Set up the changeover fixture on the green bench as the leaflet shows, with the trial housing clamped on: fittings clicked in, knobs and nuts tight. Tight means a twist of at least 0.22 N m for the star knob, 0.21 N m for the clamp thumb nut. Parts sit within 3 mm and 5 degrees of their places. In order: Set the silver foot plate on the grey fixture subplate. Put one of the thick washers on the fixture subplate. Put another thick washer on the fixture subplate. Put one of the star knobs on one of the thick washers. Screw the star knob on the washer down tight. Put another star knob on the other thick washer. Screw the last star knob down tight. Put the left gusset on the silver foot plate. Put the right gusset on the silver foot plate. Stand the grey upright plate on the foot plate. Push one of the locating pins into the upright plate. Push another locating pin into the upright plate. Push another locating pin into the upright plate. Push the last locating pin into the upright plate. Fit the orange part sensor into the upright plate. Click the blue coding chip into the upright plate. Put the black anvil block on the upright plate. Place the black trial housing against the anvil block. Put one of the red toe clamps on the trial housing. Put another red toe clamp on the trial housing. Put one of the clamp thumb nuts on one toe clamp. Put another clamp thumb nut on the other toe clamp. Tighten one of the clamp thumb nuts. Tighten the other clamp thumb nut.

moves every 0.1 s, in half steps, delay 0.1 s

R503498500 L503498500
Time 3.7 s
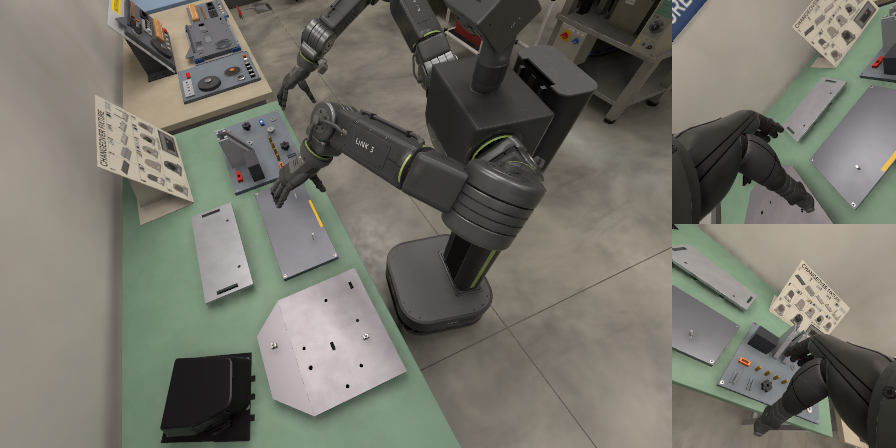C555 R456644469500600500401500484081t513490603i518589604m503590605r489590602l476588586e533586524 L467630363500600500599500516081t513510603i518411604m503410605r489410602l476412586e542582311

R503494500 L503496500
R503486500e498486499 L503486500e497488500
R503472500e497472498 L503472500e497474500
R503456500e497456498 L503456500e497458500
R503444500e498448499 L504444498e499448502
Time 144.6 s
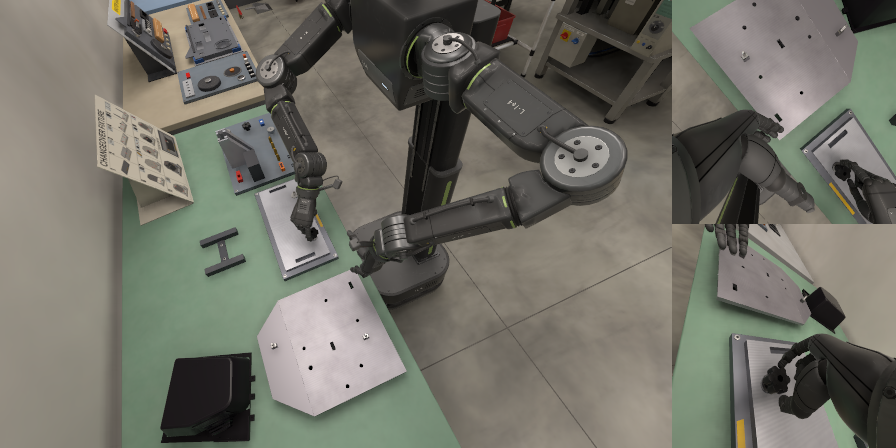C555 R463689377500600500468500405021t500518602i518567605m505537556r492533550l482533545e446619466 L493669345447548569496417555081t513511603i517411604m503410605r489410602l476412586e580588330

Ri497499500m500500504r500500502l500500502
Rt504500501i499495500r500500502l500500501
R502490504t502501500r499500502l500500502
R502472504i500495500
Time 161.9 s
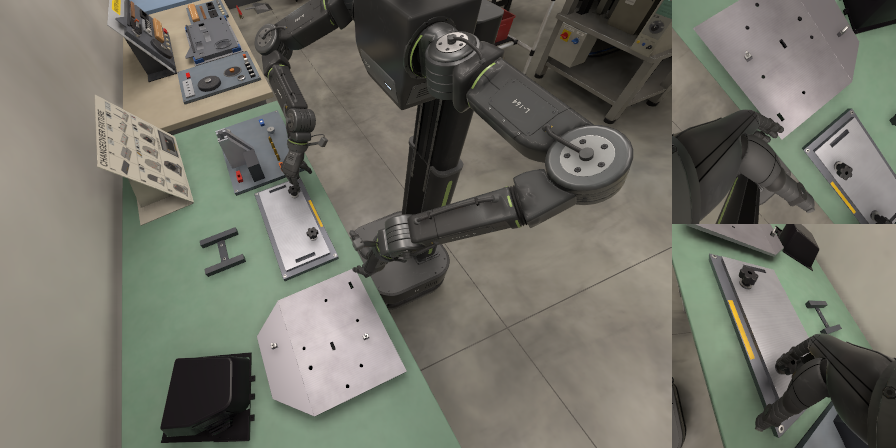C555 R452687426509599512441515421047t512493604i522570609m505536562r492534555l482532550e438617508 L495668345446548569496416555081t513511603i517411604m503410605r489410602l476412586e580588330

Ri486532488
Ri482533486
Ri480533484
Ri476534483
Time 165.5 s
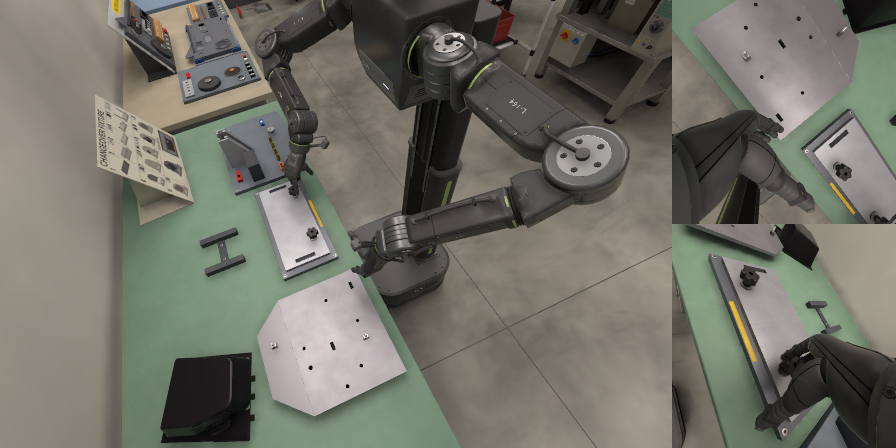C555 R453688424509599512440515422053t512493604i519582607m505536562r492534555l482532550e439619506 L494669345447548569496417555081t513511603i517411604m503410605r489410602l476412586e580588330

R477500535i494506497e498484530
R492500543
R508500540i495499500
R522500535i495497500
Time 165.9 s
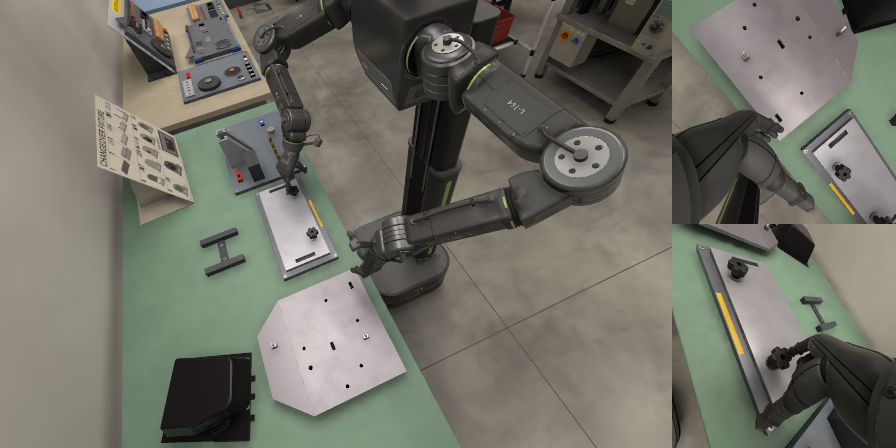C555 R448688428508599511439514422058t512494604i515592603m505536562r492534555l482532550e438616511 L493669345447548569496417555081t513511603i517411604m503410605r489410602l476412586e580588330

R533500523i496496501
R537500509i498494502
R538500495i500495502
R534500480i502496502
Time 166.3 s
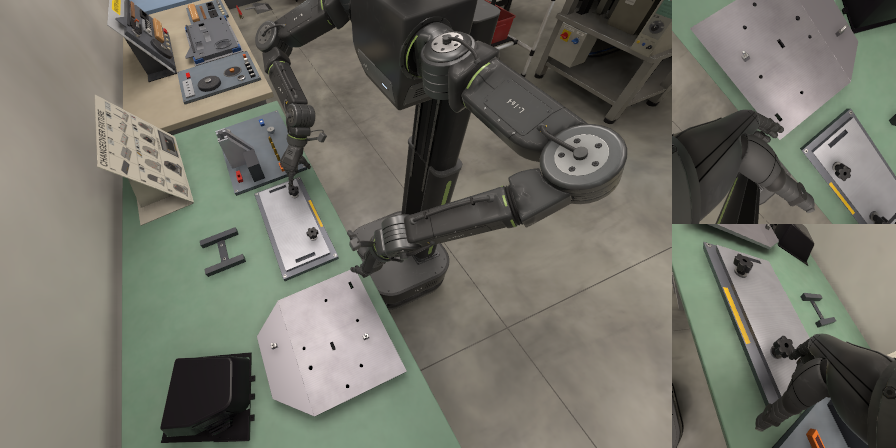C555 R451688432508599511439514422056t512494604i509589603m505536562r492534555l482532550e439617514 L493669345447548569496417555081t513511603i517411604m503410605r489410602l476412586e580588330

R524500470i503498501
R509500463i503501500
R495500462i504505499
R479500468i503509498e492494473
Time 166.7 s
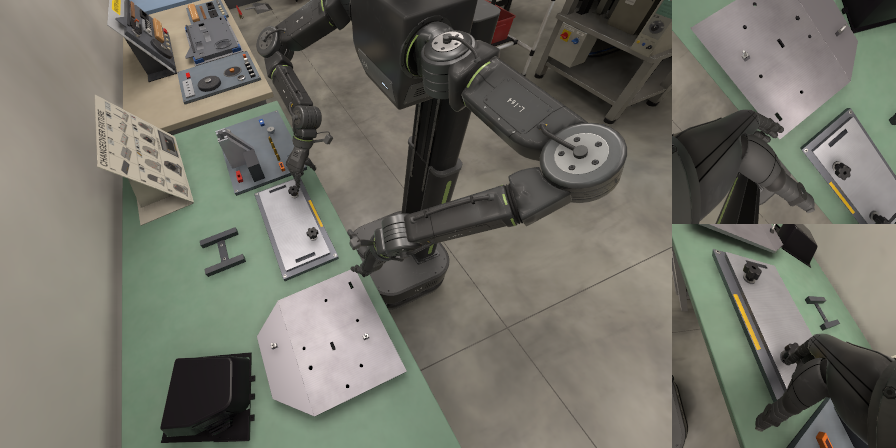C555 R456688429508599511439514422051t512493604i510577607m505536562r492534555l482532550e440620510 L494668346447549569496417555081t513511603i517411604m503410605r489410602l476412586e580588330

R475500477i502513497e491490481
Ri500516496
Ri500518495
hold
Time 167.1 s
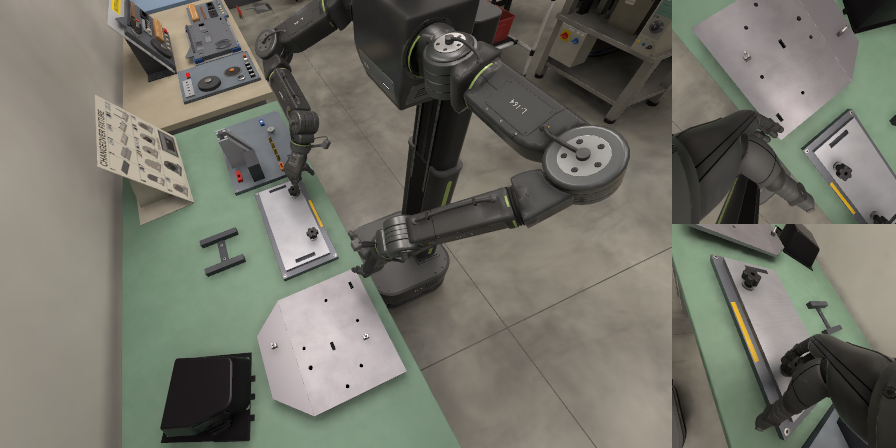C555 R454688424509599512440514422052t512493604i517580606m505536562r492534555l482532550e439619506 L494669345447548569496416555081t513511603i517411604m503410605r489410602l476412586e580588330

R495498504i498505498
Ri497499500
R500498503i497495502
R489498505i496492503
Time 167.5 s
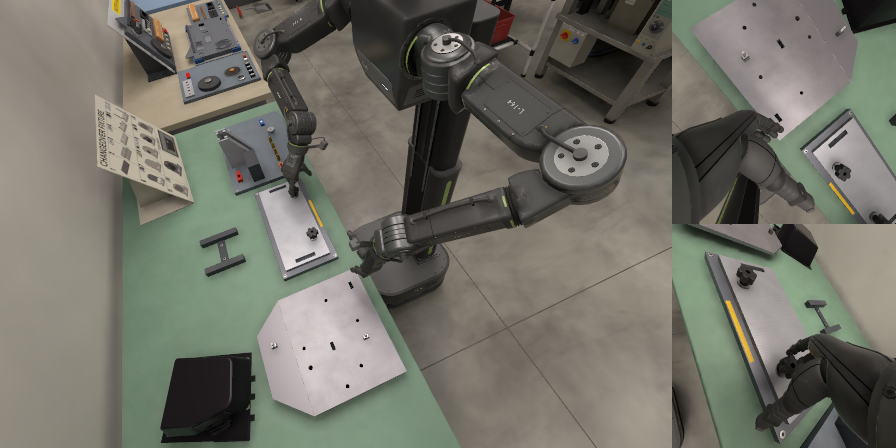C555 R452688424509599512439514422058t512494604i516592602m505536562r492534555l482532550e438619506 L493669345447548569496417555081t513511603i517411604m503410605r489410602l476412586e580588330

R477500511i496489503
R472500522i496488503
R476500534i496487503
R488500541i497487503
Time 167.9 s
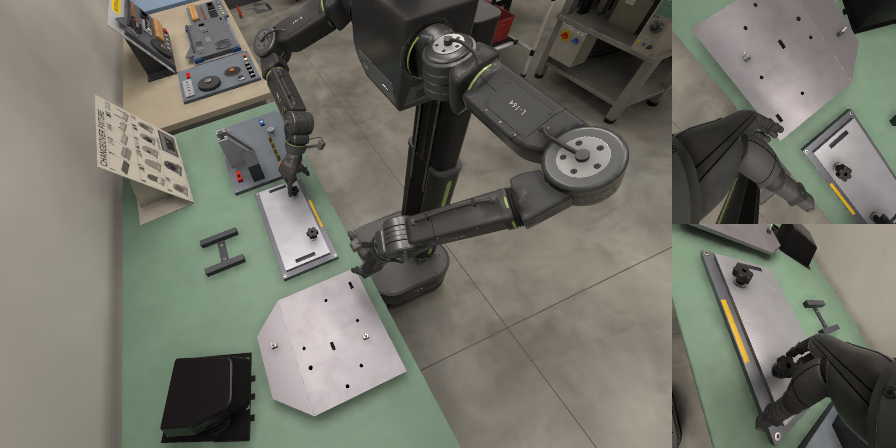C555 R450688424508599511439514422057t512494604i514589604m505536562r492534555l482532550e438618507 L494669345447548569496416555081t513511603i517411604m503410605r489410602l476412586e580588330

R504500542i499486503
R519500536
R529500528i501491502
R535500513i502495501
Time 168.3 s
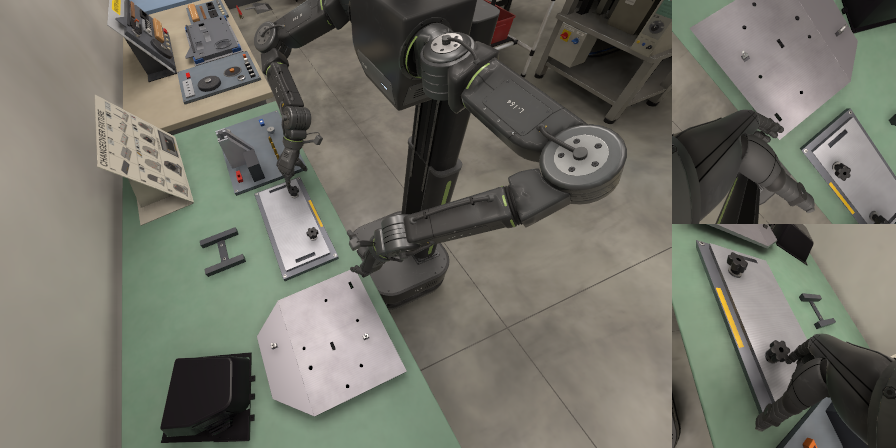C555 R448688430508599511439514422051t512494604i510578606m505536562r492534555l482532550e439617513 L493669345447548569496417555081t513511603i517411604m503410605r489410602l476412586e581588330

R536500501i502504500
R531500488i501510498
R525500479i501510498e498508469
R512500469i501509498
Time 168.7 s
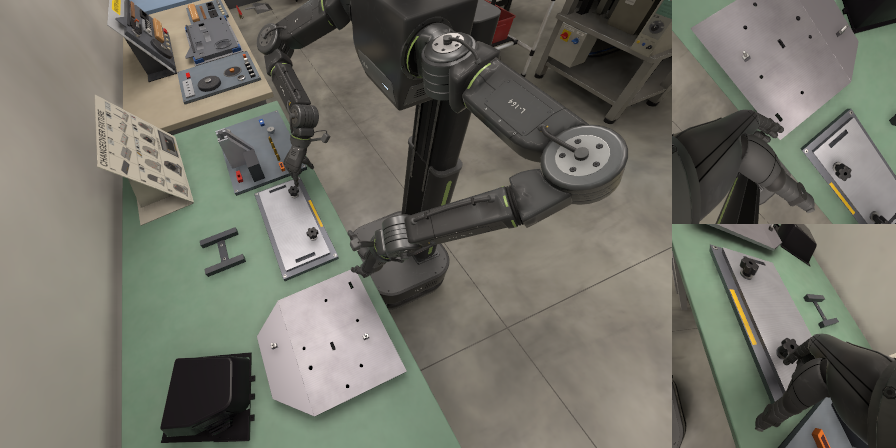C555 R454688431508599512439514422051t512493604i512577607m505536562r492534555l482532550e440619513 L494669345447548569496417555081t513511603i517411604m503410605r489410602l476412586e580588330

R501500464i501510497
R486500468i500510497
R473498476i500513496
R462498488i500515496
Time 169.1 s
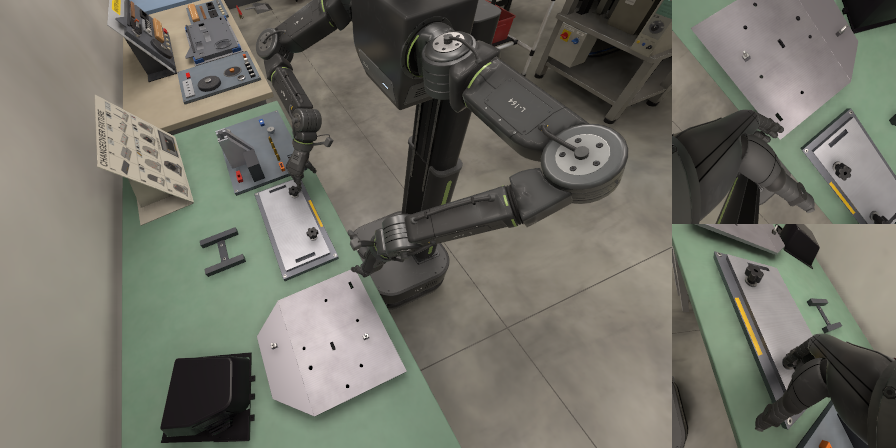C555 R456688426509599512439515422051t512493604i513577607m505536562r492534555l482532550e439620507 L494669345447548569496417555081t513511603i517411604m503410605r489410602l476412586e580588330

R456498500i498518494
R457500519i495516494
R469500530i495508496
R488500538i497500500
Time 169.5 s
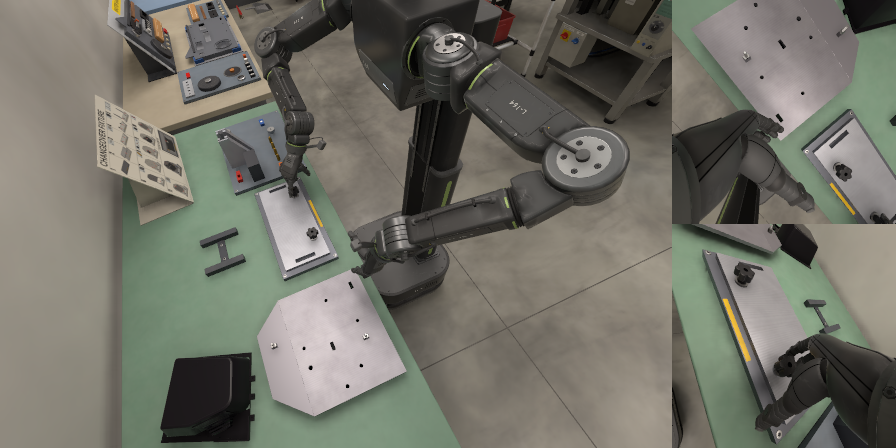C555 R450688424509599512440515422059t512493604i514593602m505536562r492534555l482532550e438618507 L494669345447548569496416555081t513511603i517411604m503410605r489410602l476412586e580588330

R505498538i499492503
R518498533i500492503
R527498524i501492503e503498517
R534500514i502493503
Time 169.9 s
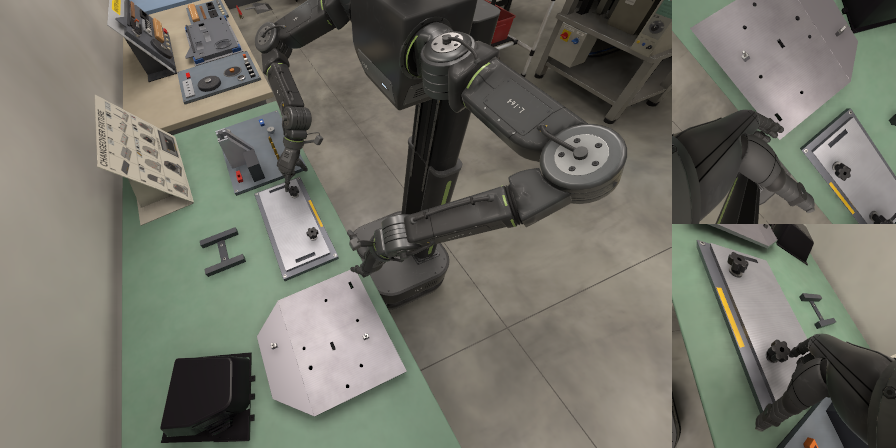C555 R449688430508599511439514422057t512494604i511591603m505536562r492534555l482532550e439617513 L494669345447548569496417555081t513511603i517411604m503410605r489410602l476412586e580588330

R537498504t500503500i502494502
R535488505t500508500i503495502
R529478508t500512500i503498501
R510470500497498500500t500511500
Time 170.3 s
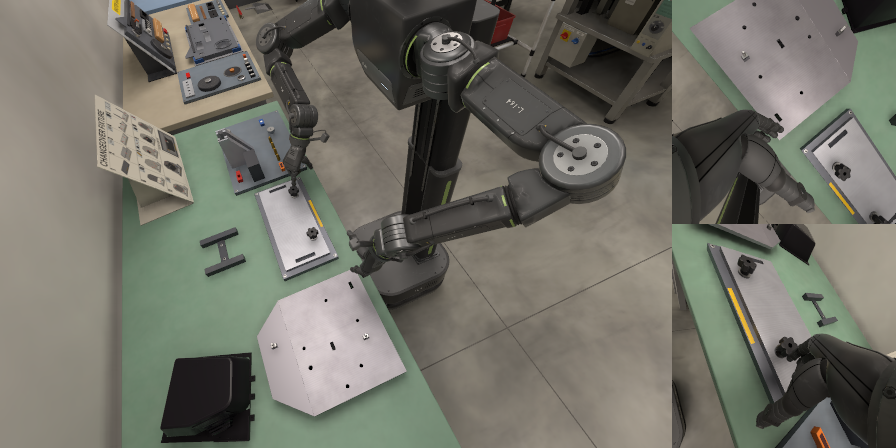C555 R454688432508599511438514422050t512497605i510584605m505536562r492534555l482532550e440618514 L493669345447548569496417555081t513511603i517411604m503410605r489410602l476412586e580588330

R493470485495500504500t500511500
R476480471491500506500t501511500i501485502m500500499
R468490462490500507500t500501500i500498500m500501500
R464498457490500507500t500501500i500495500
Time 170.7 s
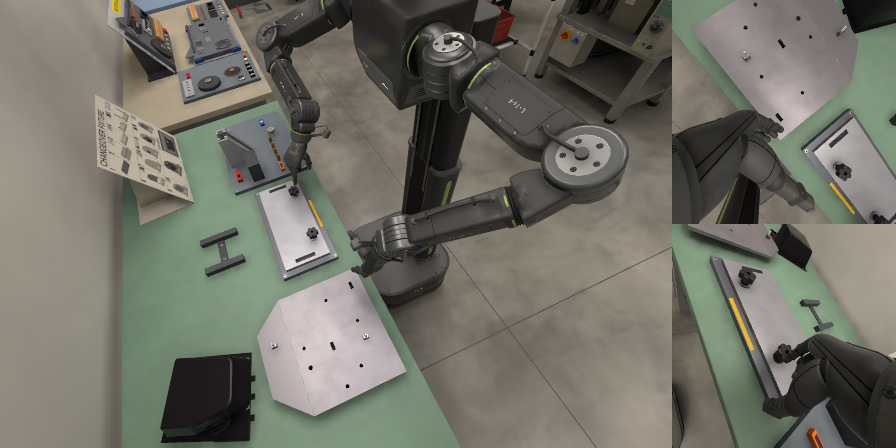C555 R454683430507599509439511422035t513511605i512581606m505536562r492534555l482532550e439617513 L494669345447548569496417555081t513511603i517411604m503410605r489410602l476412586e580588330

R465500456489500509500i500495499m500500501e495502472
R469502458489500509500i500492499
R471502465490500507500i500492500
R480500476t501516497i501487499m500500499r500500499
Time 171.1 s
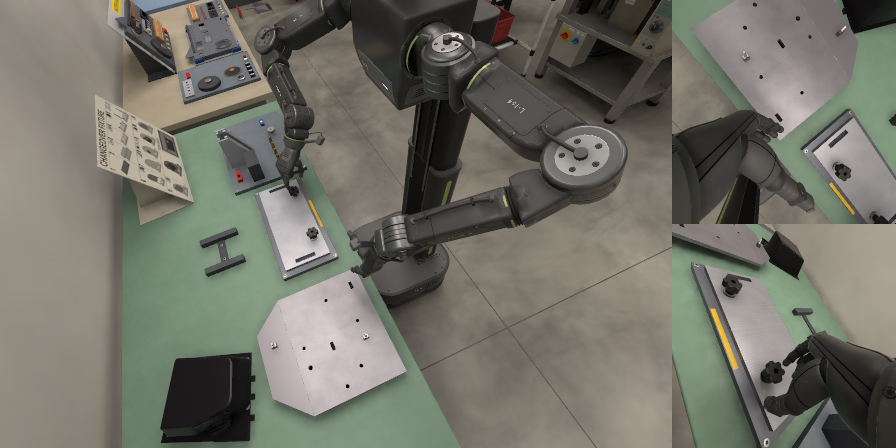C555 R448683422502600503438504421030t513512605i513572606m505537563r492534555l482532550e438617509 L494669345447548569496417555081t513511603i517411604m503410605r489410602l476412586e580588330

Rt503535489i503468492m500500497r500500498l500501498
Rt500499500i500498500m499500500r500500501l500500501
R500500503499500502500t499485502i499510501m500500501r500500501l500500501
hold
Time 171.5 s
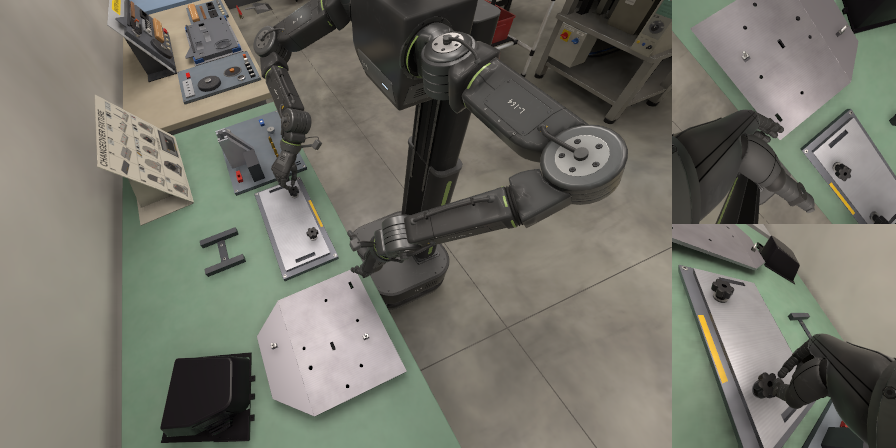C555 R445684419501600501438501421000t514534600i514549602m505537561r492534554l482533549e438618507 L494669345447548569496417555081t513511603i517411604m503410605r489410602l476412586e580588330

hold
hold
hold
hold
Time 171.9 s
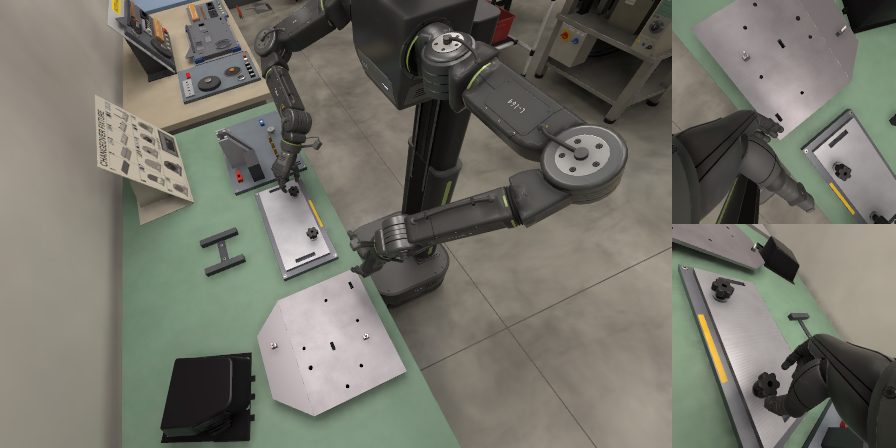C555 R445684419500600500438500421027t512512604i512566605m505537562r492534555l482533550e438618507 L494669345447548569496417555081t513511603i517411604m503410605r489410602l476412586e580588330

hold
R502500504500492500500t500501500i500499500
R502500504500484500500
R500502503500472500500
R500504503500462500500
R500506503497456500500
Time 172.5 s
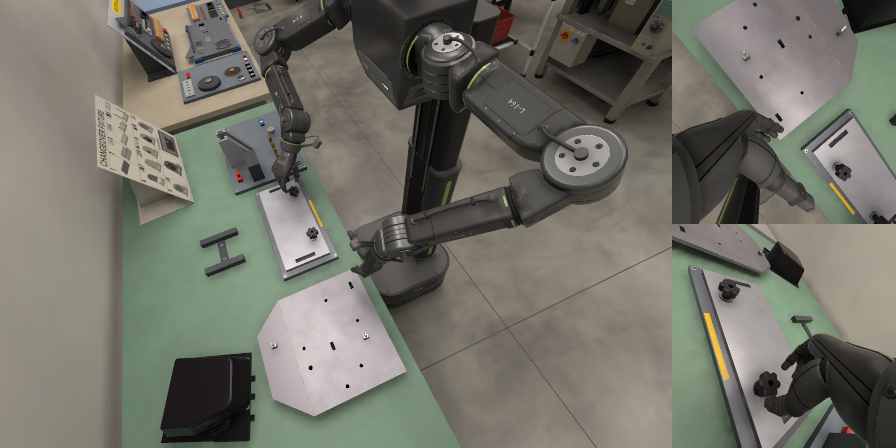C555 R445684419500600501444501417026t512513604i512565605m505537562r492534555l482533550e438617508 L494669345447548569496417555081t513511603i517411604m503410605r489410602l476412586e580588330

R503506502498454499500e486464500
R503506502498452499500
R503506502500454500500
R502506501500458500500
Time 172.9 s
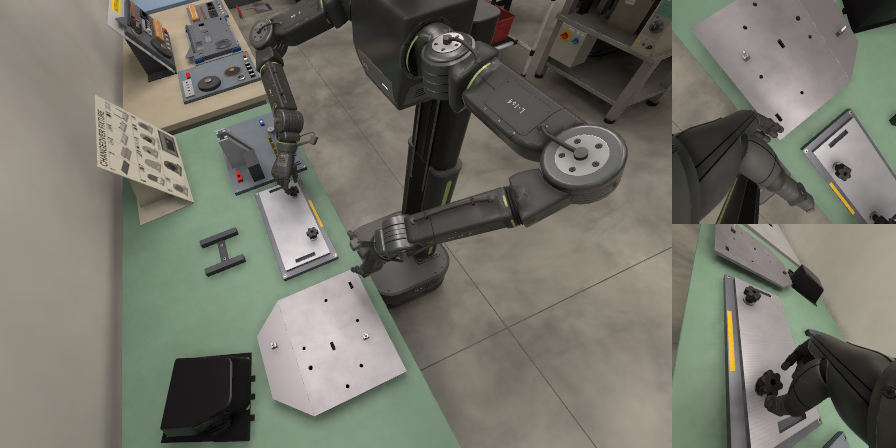C555 R445685419500600500468500405026t512513604i512565605m505537562r492534555l482533550e436612509 L494669345447548569496417555081t513511603i517411604m503410605r489410602l476412586e580588330

R500508503500468500500
R500516503498478499500
R500522503
R502520504
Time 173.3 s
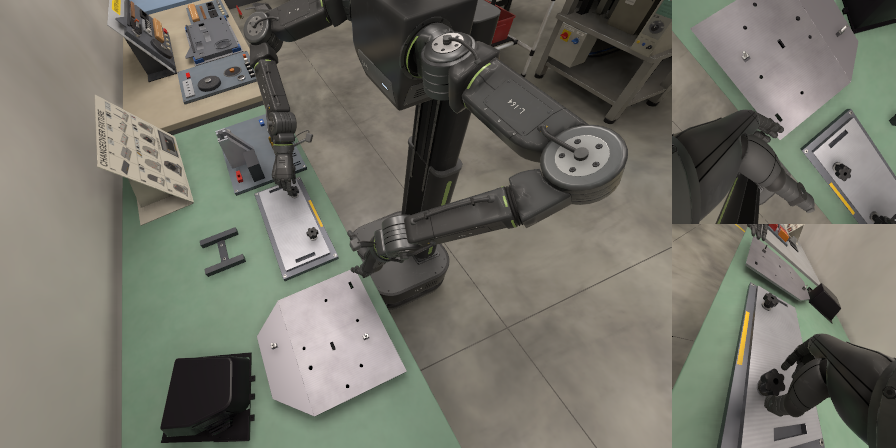C555 R445687419500600500488500401026t512513604i512565605m505537562r492534555l482533550e434607507 L494669345447548569496417555081t513511603i517411604m503410605r489410602l476412586e580588330

hold
hold
Rt500503500i500497500
Rt500505500i500495500
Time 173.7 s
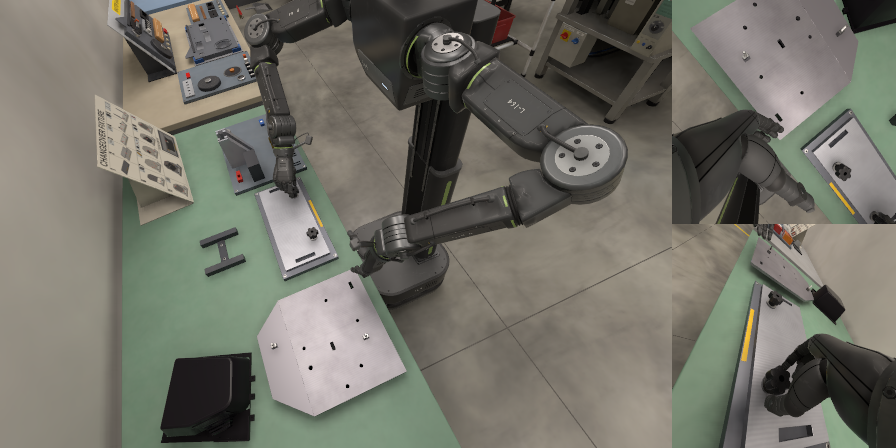C555 R445690419500600500490500401026t512513604i512565605m505537562r492534555l482533550e435608506 L494669345447548569496417555081t513511603i517411604m503410605r489410602l476412586e580588330

hold
Rt500504500i500495500
Rt500503500i500495500
Rt500503500i501500500
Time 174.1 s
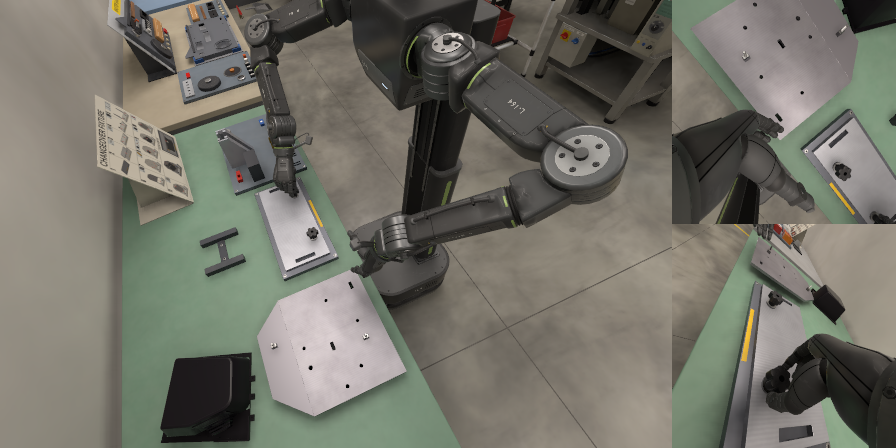C555 R445690419500600500490500401019t513518604i512561605m506537562r492534555l482533550e435608506 L494669345447548569496417555081t513511603i517411604m503410605r489410602l476412586e580588330

Rt500504500i500501500
hold
Rt500501500
Rt501513496i502485496m500500499r500500499l500500499
Rt502523492i503475492m500500497r500500497l501500498
Ri503476492
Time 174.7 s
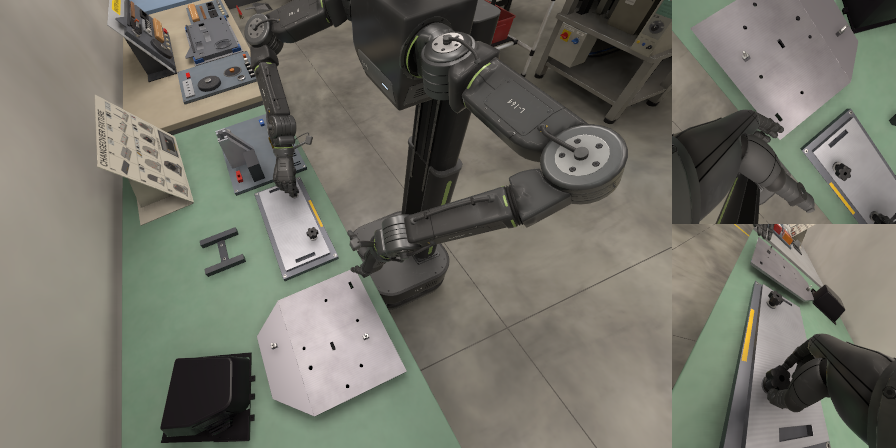C555 R445690419500600500490500401014t513522604i513560605m506537562r492534555l482533550e435608506 L494669345447548569496417555081t513511603i517411604m503410605r489410602l476412586e580588330

R500498503500504500500t502522493m500500497l501500498
R500498503500530500500m500500497r500500498l501500498
R500498503500560500500t502522492r500500498e525560520
R500498503500584500500m500500497r500500498l500500498
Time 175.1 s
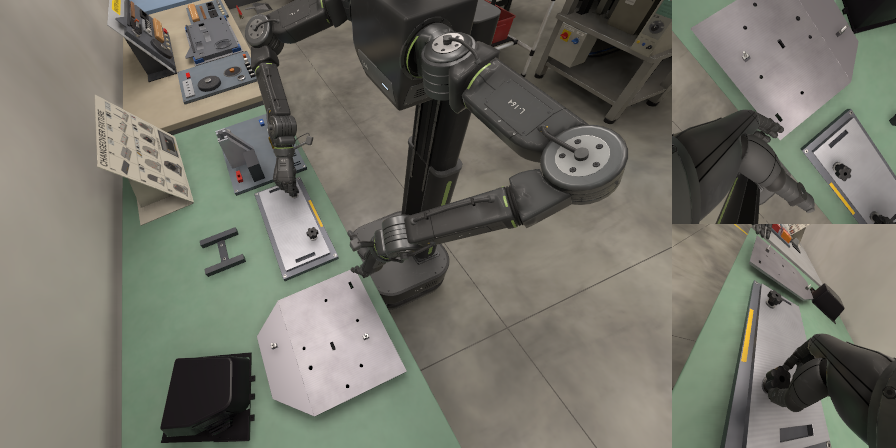C555 R445690419500600500486500401012t513523604i512558605m506537558r492534552l483533547e435610507 L494669345447548569496417555081t513511603i517411604m503410605r489410602l476412586e580588330

R499498502499590502500t503527489i505474490r500500498l500500498
R499498502499568502500t504531486i506469486m500500497r500500498
Rt505535483i507466483r500500498l500501498
Rt505539478i508463479m500500498
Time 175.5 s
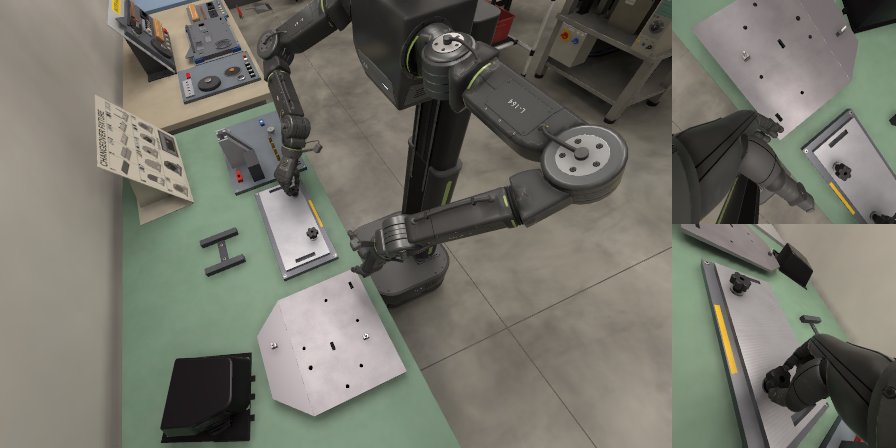C555 R446690419501600500444501417012t513523604i512557605m506537555r492534550l483533545e440622508 L494669345447548569496417555081t513511603i517411604m503410605r489410602l476412586e580588330

R499498504499504502500t504533484i506469485m500501498r499501498
Rt503531486i505471487l500501499
Rt504535482i506466483
Rt505539478i507463479r500501499
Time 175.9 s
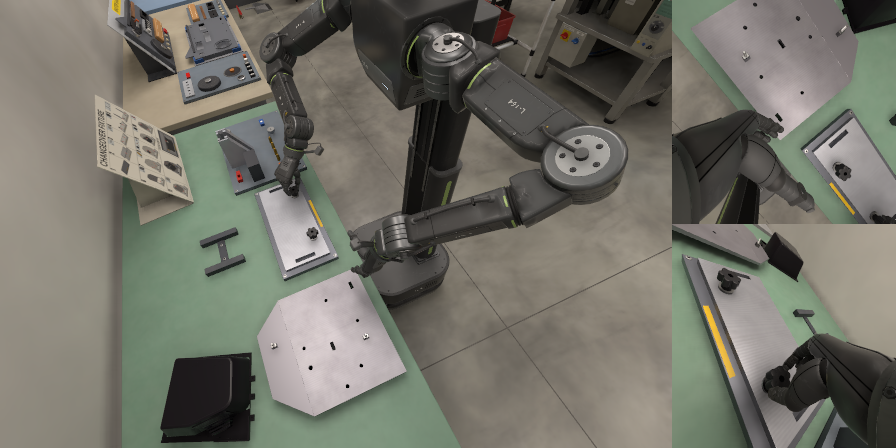C555 R445690419500600500439500421012t514523604i513557605m506538553r491534548l482534543e441623508 L494669345447548569496417555081t513511603i517411604m503410605r489410602l476412586e580588330

R499498502500516500500t506544472i508458472l500501499
R499498502500544500500r500501500e511524478
R499498502500562500500r500501500
R499498502500562500500t505542473
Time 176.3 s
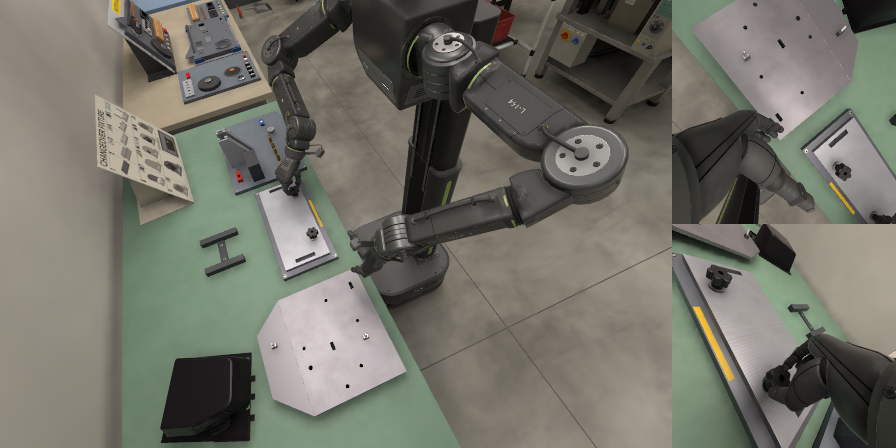C555 R446690419500600500429500430011t514524604i513558605m506538552r492535547l482535542e442625507 L494669345447548569496417555081t513511603i517411604m503410605r489410602l476412586e580588330

R499498502499556502500
R503498495500548500500e480474439
R499498502500538500500e457430425
R495496504502524501500
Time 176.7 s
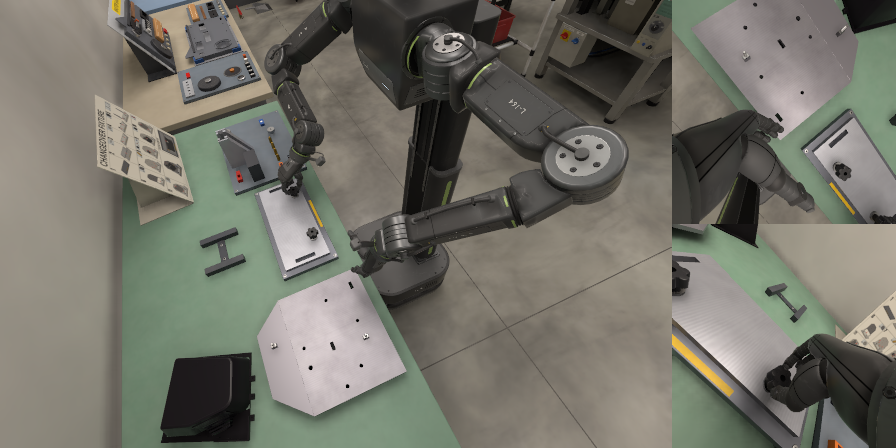C555 R446690419501600499410500456010t510525603i513558604m506538552r492536547l482535542e444629502 L494669345447548569496417555081t513511603i517411604m503410605r489410602l476412586e580588330

hold
hold
Rt510542473
hold
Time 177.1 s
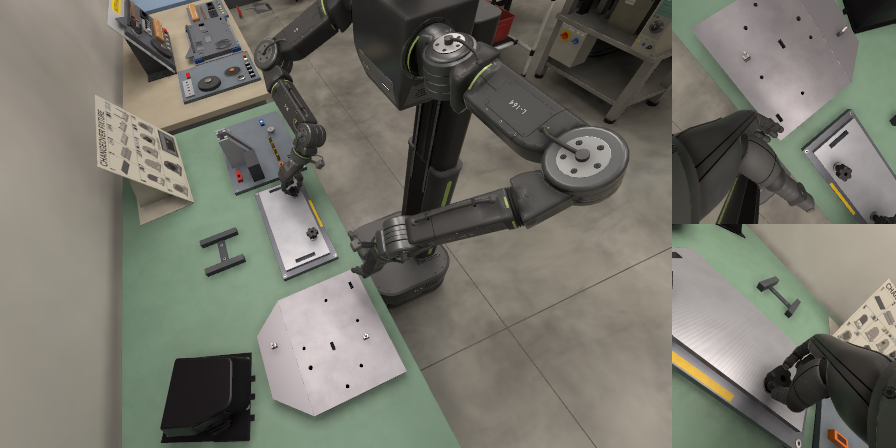C555 R446690419500600500407500462010t510525603i514558604m506538552r492536547l482535542e439621495 L494669345447548569496416555081t513511603i517411604m503410605r489410602l476412586e580588330

Rt507532485i505467485
Rt500510497i501489497
Rt498500500i500501500
Rt497500499i500502500
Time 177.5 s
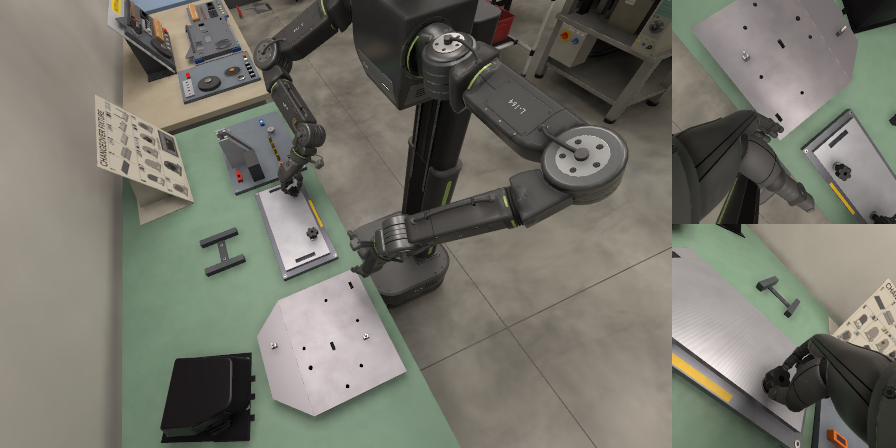C555 R446690419500600500407500462013t513522604i513558605m506538552r492536547l482535542e439621494 L494669345447548569496417555081t513511603i517411604m503410605r489410602l476412586e580588330

Rt497501499i500503500
Rt498500499i500503500
Rt498495499i500507500m500499502r500500501l500499501
R500500503t499491500i500507501m500499505r500499503l500499503
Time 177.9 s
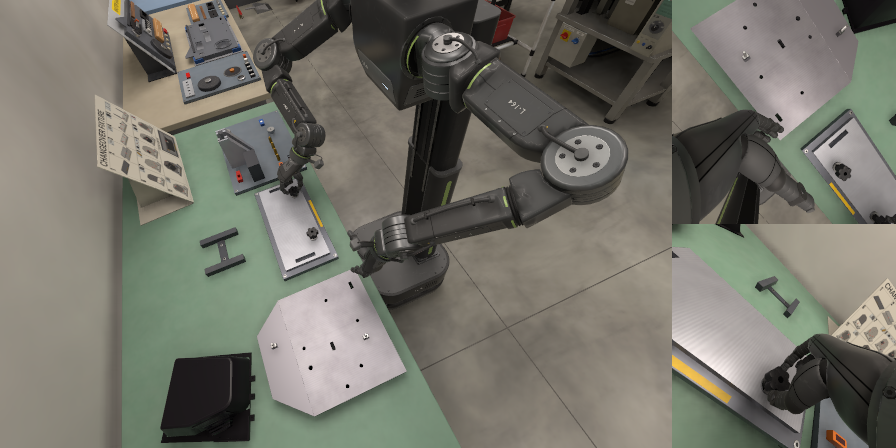C555 R445690419500600500407500463018t512519604i513561605m506538552r492536547l482535542e439621494 L494669345447548569496417555081t513511603i517411604m503410605r489410602l476412586e580588330

Rt500491500l500498505
Rt501496501i499501501m500500505r500499505l500500504
R503500502500490500500t501500501i499498500m500500505l500500502e494490501
R502498501500454500500r500500503l500500501e485468521
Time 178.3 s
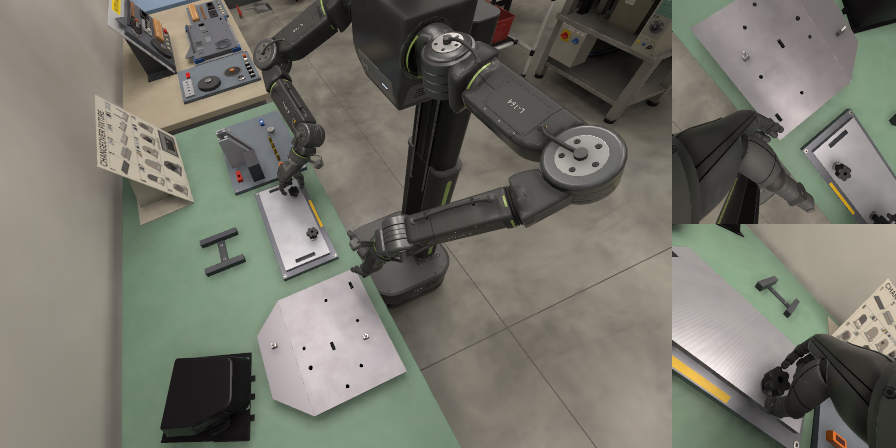C555 R445690419500600500407500462028t512511604i513567606m506537558r492534552l481534547e439621494 L493669345447548569496417555081t513511603i517411604m503410605r489410602l476412586e580588330

R500498503500416500500m500500503l500500501
R499498504500388500500r500499503l501499503e472430546
R501500506498376499500
R501498506498372499500l500500501e471404509
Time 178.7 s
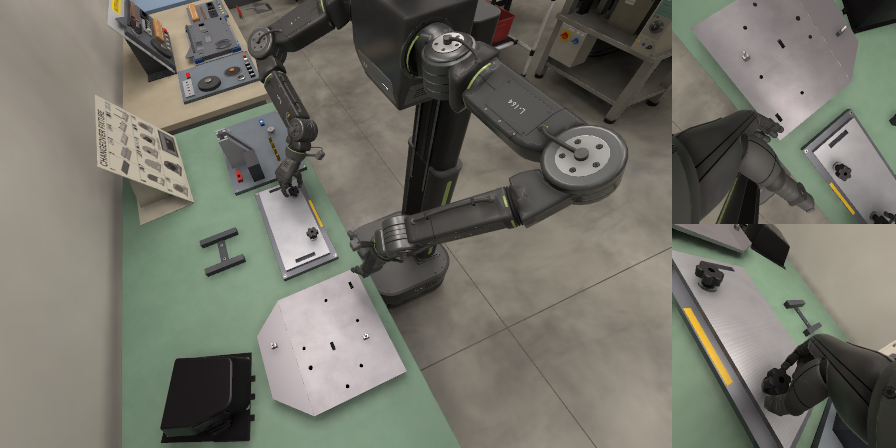C555 R445690419500600501434500425026t512513605i512565605m506537562r492534555l482533549e436614499 L494669345447548569496417555081t513511603i517411604m503410605r489410602l476412586e580588330

R502496504498382499500
R500494503498416499500
Rl501499501
hold
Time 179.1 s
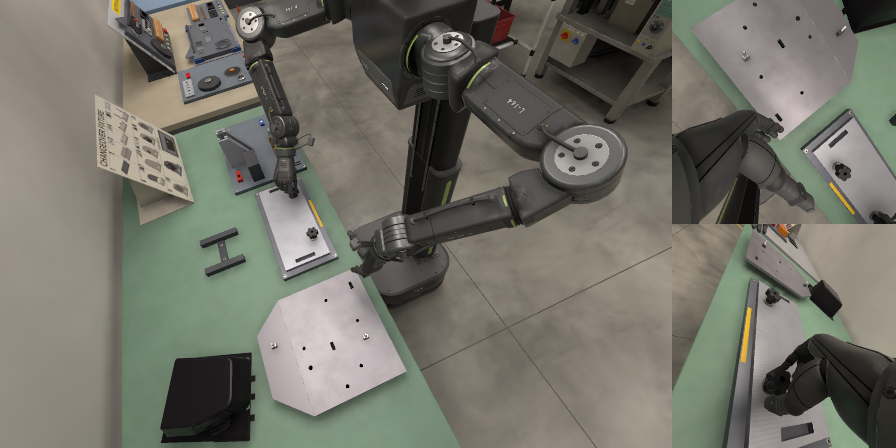C555 R445690419499600500488500401026t512512605i512565605m506537562r492533556l482533549e432600499 L494669345447548569496417555081t513511603i517411604m503410605r489410602l476412586e580588330

R499498504t500503500i500496500
Rt500505500i500495500
Rt500505500i500495500
Rt500505500i500494500
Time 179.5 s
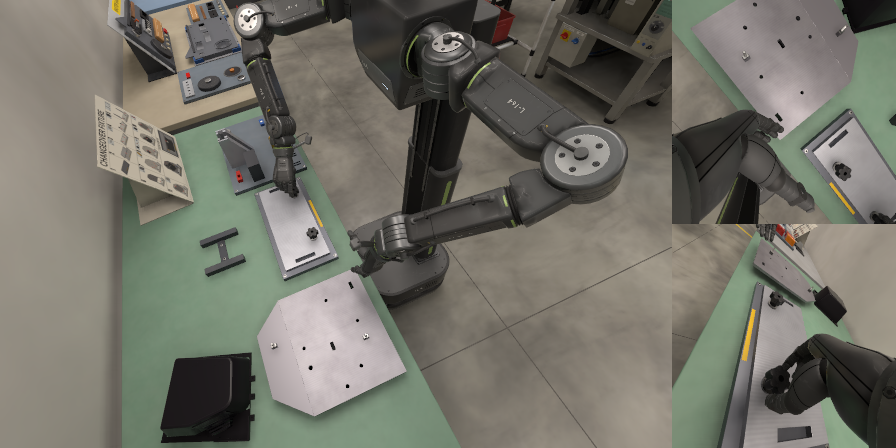C555 R445690419500600500492500400021t512516605i512562605m506537562r492533556l482532550e432597497 L494669345447548569496417555081t513511603i517411604m503410605r489410602l476412586e580588330

Rt500505500i500494500
Rt500505500i500499500
Rt500501500i500498500
Rt502521494i503477493m500500499r500501498l500501499
Rt504537482i507461480m500500497r500500497l500500498
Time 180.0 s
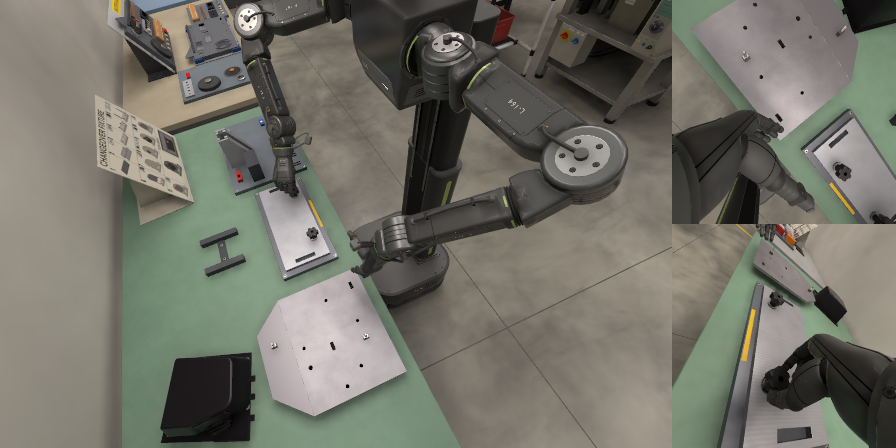C555 R445690419500600500492500400016t512519605i512560606m506537562r492533556l482532550e432597497 L494669345447548569496417555081t513511603i517411604m503410605r489410602l476412586e580588330

Rt507546472i511454468
R500500503500506500500m500500497r500500497l501500498
R500498503500534500500t504537480i508461477m500500497l501500498
R502498501499564502500t504534482i508461478r500500498e514562529
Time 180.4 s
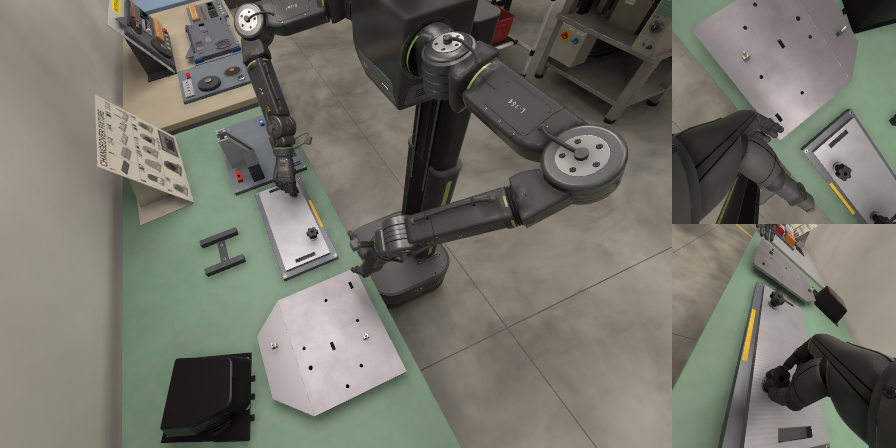C555 R445690419500600500491500400010t513524604i513558605m506537559r492533553l482533548e432598498 L494669345447548569496417555081t513511603i517411604m503410605r489410602l476412586e580588330

R500498500499586502500t505538478i509457474m500500497r500500498l500500498
R499498502499588502500t504534482i508460478r500500498l500500498
R499498502497562500500t505538478i509458474m500500497r500500498
R499498502497534500500t506542474i510455470r500500498l500500498
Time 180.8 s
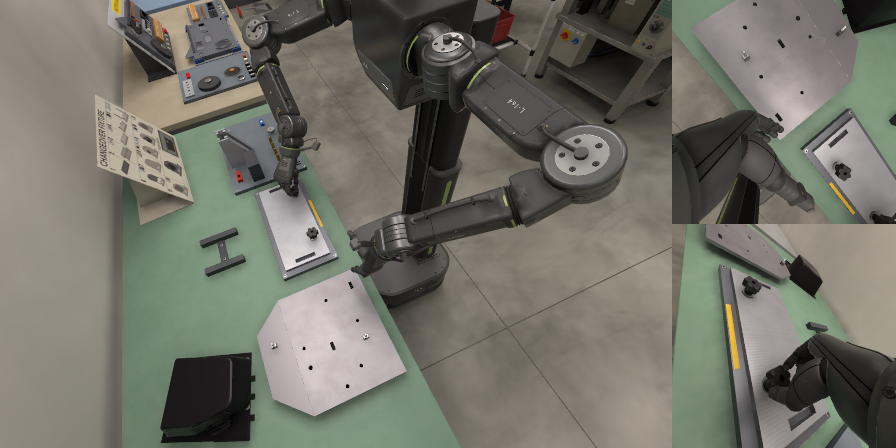C555 R446690419500600501453501412011t513524604i513558605m506537556r492533550l483533546e434608502 L494669345447548569496417555081t513511603i517411604m503410605r489410602l476412586e580588330

Rt505539477i509457473
Rt505540476i509456472m500501499r500501498l500501499
Rt506541474i510455469l500501499
hold
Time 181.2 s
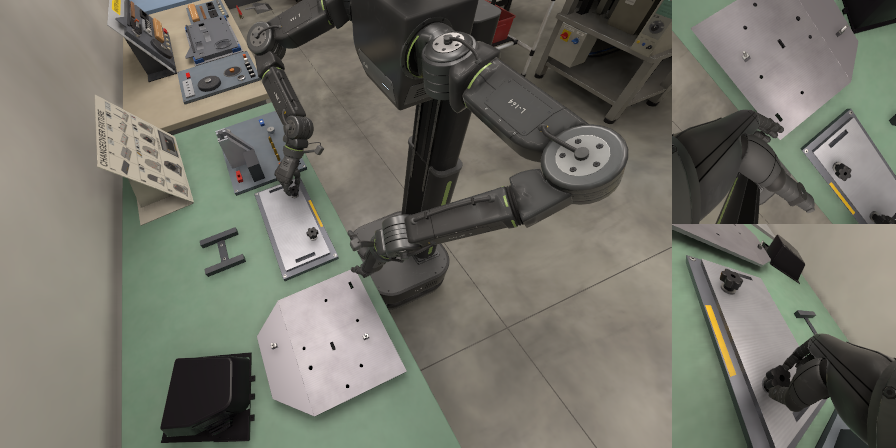C555 R446690419500600500440500420011t513524604i513558605m506537553r492534548l482533544e435612502 L494669345447548569496417555081t513511603i517411604m503410605r489410602l476412586e580588330

R499498502500518500500r499501499l500501499
R497498500500546500500e508524479
R497498500500570500500
R497496500500584500500
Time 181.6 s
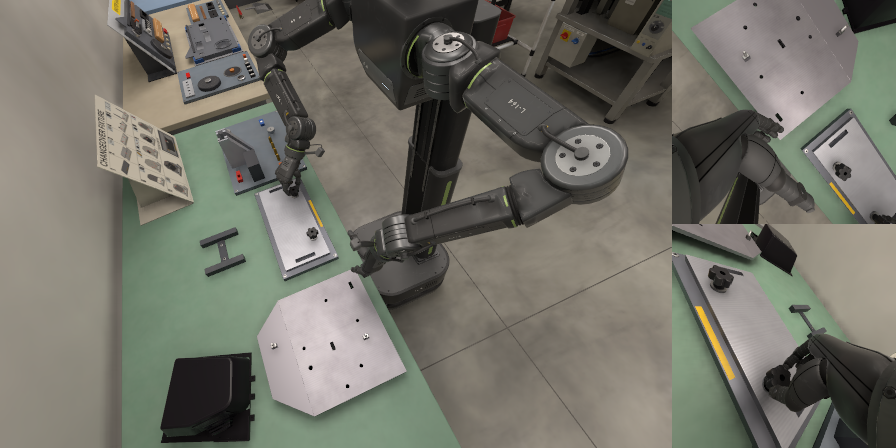C555 R446690419501600500429500429011t513525604i513558604m506538553r491535547l482535543e436614501 L494669345447548569496417555081t513511603i517411604m503410605r489410602l476412586e580588330

R499496502500572503500r500502500e518540461
R499498502500546503500
hold
hold
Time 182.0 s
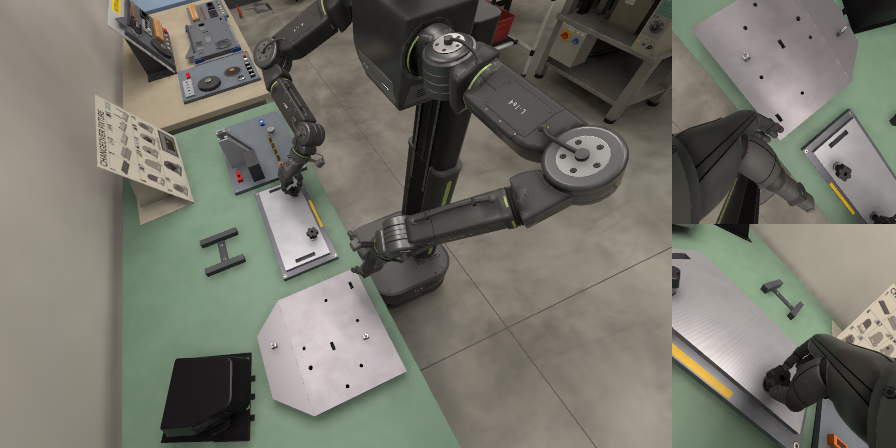C555 R446690419500600500409500459011t513525604i513558604m506538553r491536547l482535543e439621496 L494669345447548569496417555081t513511603i517411604m503410605r489410602l476412586e580588330

R496496502
hold
Rt504531485i506465483
Rt501510497i502489497
Rt500499500i500501500
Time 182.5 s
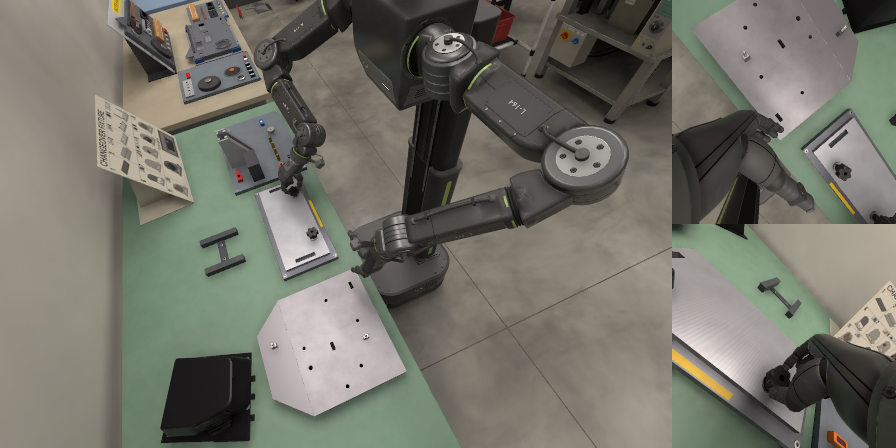C555 R446690419500600500408500461011t513524604i513557604m506538553r491537547l482535543e439621495 L494669345447548569496417555081t513511603i517411604m503410605r489410602l476412586e580588330

Ri500502500
R500498503t499501499i499503500
Rt499501499i499503500
Rt499495499i499507500m500500502r500500501l500500501
Rt499491500i500508500m500499505r500498503l500499503
